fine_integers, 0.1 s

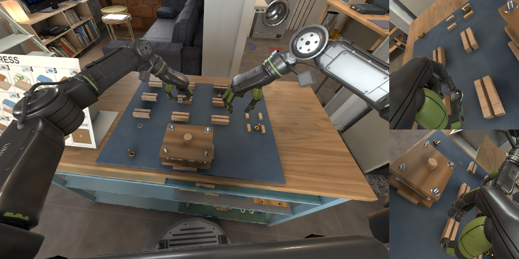R 444 -172 146, 1 0 -100, 18 98 0, 37, tips 16 21 124, 23 73 126, 6 72 125, -10 41 66, -22 39 59. L 584 18 71, -1 -4 -100, 1 100 -4, 8, tips 18 -30 107, 18 -62 109, 7 -44 65, -10 -41 58, -21 -41 52. Base. Head -4 51. Camera 99 -7 481, 63 -4 -78, -7 -100 0
44364,-17179,14581,2882,31229,-51,3650,1554,2095,12427,2329,7258,12565,589,7233,12502,-989,4067,6628,-2162,3924,5946,58360,1792,7082,-212,-31312,639,810,1774,-2973,10695,1837,-6195,10894,658,-4371,6472,-965,-4120,5808,-2149,-4077,5222,0,0,0,-675,8907

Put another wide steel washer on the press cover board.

44359,-17164,14579,2884,31229,-64,3652,1556,2105,12428,2325,7254,12567,586,7230,12501,-990,4070,6643,-2141,3924,5948,54512,2456,9872,-215,-31284,651,0,1815,-3274,10468,1930,-5547,10603,657,-4451,6427,-973,-4118,5809,-2111,-4063,5209,4,-1,6,-672,8907
